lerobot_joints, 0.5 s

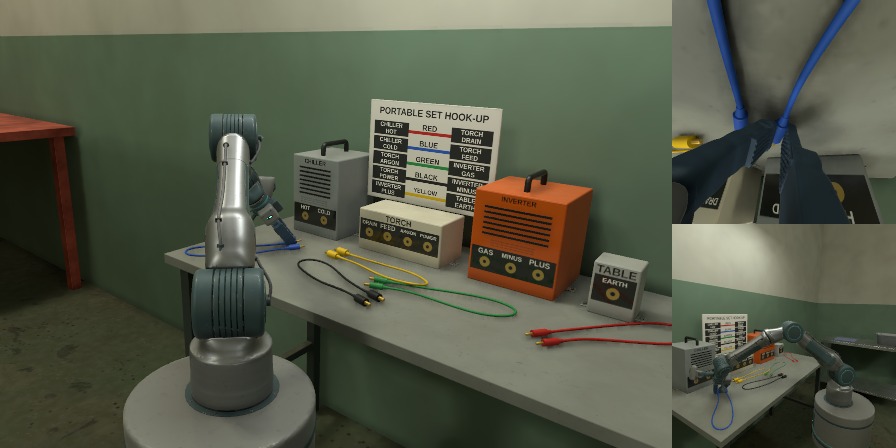R joints -36 47 75 -45 54 108, 689 305 870, 49 -35 -80, 69 72 10, 12. Torso joints 62. Base. Camera -656 -577 1405, 84 45 -29, 48 -88 2
{"j1.pos": -36.3, "j2.pos": 46.9, "j3.pos": 75.1, "j4.pos": -45.1, "j5.pos": 54.4, "j6.pos": 108.1, "grip.pos": 13, "t1.pos": 61.6, "forward.pos": 0.0, "left.pos": 0.0, "turn_left.pos": 0.0}

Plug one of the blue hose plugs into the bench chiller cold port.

{"j1.pos": -35.7, "j2.pos": 44.2, "j3.pos": 74.2, "j4.pos": -42.7, "j5.pos": 55.6, "j6.pos": 102.4, "grip.pos": 0, "t1.pos": 61.6, "forward.pos": 0.2, "left.pos": 0.0, "turn_left.pos": 0.0}
